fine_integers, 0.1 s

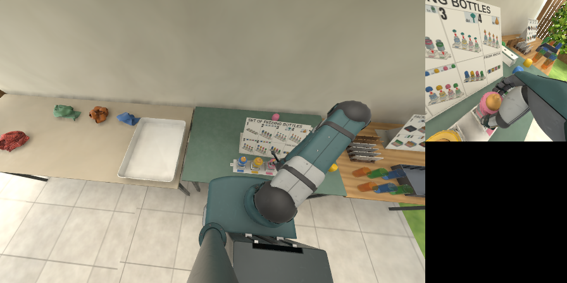R 358 -210 131, 25 26 -93, 34 -92 -17, 57, tips 15 11 125, 24 83 126, 6 84 125. Base. Camera 4 178 1037, 46 4 -88, 9 -100 0
35833,-21040,13051,-28484,-4725,-4370,5706,1510,1149,12469,2373,8348,12559,611,8361,12505,0,0,0

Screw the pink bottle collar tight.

36022,-20907,13261,-27507,-10633,-331,5951,1517,1029,12468,2371,8422,12558,612,8427,12507,-7,0,-1
